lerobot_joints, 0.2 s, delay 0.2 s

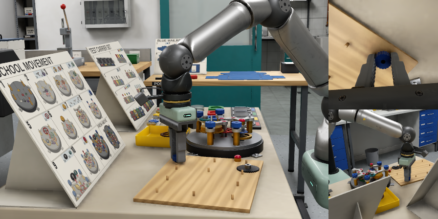R joints -23 36 22 82 -14 66 18, 504 354 24, -1 0 -100, 49 -87 -1, 22. Torso joints 386. Base. Camera 410 1383 337, 12 -97 -19, -99 -12 -2
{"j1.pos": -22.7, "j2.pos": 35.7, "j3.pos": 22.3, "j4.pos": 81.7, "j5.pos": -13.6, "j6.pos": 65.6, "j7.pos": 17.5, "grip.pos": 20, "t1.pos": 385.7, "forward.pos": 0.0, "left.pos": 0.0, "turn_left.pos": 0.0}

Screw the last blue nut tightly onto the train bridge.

{"j1.pos": -21.3, "j2.pos": 34.1, "j3.pos": 24.2, "j4.pos": 80.7, "j5.pos": -13.9, "j6.pos": 68.5, "j7.pos": 10.4, "grip.pos": 0, "t1.pos": 385.7, "forward.pos": 0.0, "left.pos": 0.0, "turn_left.pos": 0.0}
